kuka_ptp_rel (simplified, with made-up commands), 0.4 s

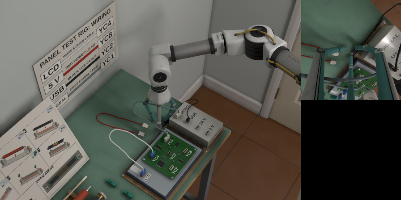R joints 82 36 -93 69 -92 81 38, 616 -184 18, -4 1 -100, -100 7 4, 32, tips 0 -23 200, 20 11 199, -19 11 199. Torso joints 389. Base. Camera 172 761 1437, 29 -56 -78, -89 -46 0

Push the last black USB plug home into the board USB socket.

PTP_REL {A1 -0.23, A2 -0.22, A3 -0.12, A4 -0.33, A5 -0.26, A6 -0.28, A7 -0.04}
GRIP(32.3)
